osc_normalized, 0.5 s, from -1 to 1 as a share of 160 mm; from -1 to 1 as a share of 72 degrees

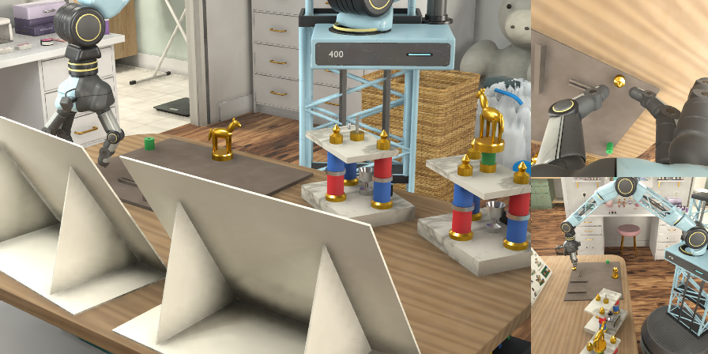R 622 -561 74, 0 0 -100, -18 -98 0, 33, tips 0 -29 176, 30 122 159, 0 27 178, -30 124 157. Camera 2351 1 659, -94 -10 -34, -10 99 -2

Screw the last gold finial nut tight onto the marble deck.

[0.004, 0.000, -0.220, 0.000, 0.000, 0.000, 0.68, 0.000, 0.032, 0.000, 0.000, -0.010, 0.009, 0.000, -0.024, 0.000, 0.000, 0.000, 0.000]
